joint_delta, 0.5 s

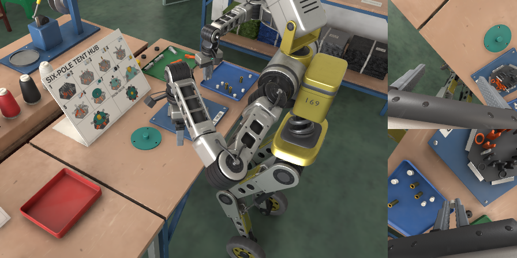R joints 88 31 -93 109 -93 87 -71, 392 -81 102, -1 0 -100, 51 86 -1, 13. L joints 120 95 -94 128 -75 112 -106, 271 377 240, 0 0 -100, 60 -80 0, 110. Torso joints 386. Base. Camera -110 1018 997, 32 -63 -71, -87 -48 4

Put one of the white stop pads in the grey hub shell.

R490269507234499498465487 L500500500500500499500500 B500500500
